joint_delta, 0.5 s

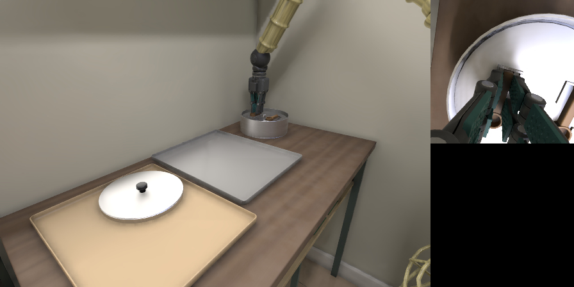R joints 144 36 -39 97 1 -34 77, 520 -776 92, 0 1 -100, -78 63 0, 11. Torso joints 637. Base. Camera 651 366 408, 6 -92 -40, -100 -6 -1

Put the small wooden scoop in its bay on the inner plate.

R495502502499501504500489 B500500500
